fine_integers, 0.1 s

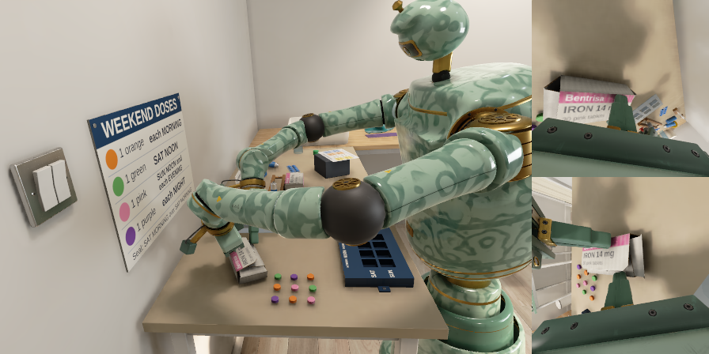R 571 91 848, -3 59 -81, 42 -72 -54, 0. L 623 137 853, 2 -55 -84, 55 -69 47, 0. Base. Camera 434 831 1283, 12 -93 -34, -99 -10 -8
57127,9122,84755,-24518,-5577,-1485,0,62313,13683,85276,24628,7393,-1926,0,0,0,0

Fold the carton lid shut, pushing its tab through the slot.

57100,9056,84178,-24610,-5558,-1396,0,62459,13692,85016,24712,7388,-1807,34,-1,6,1
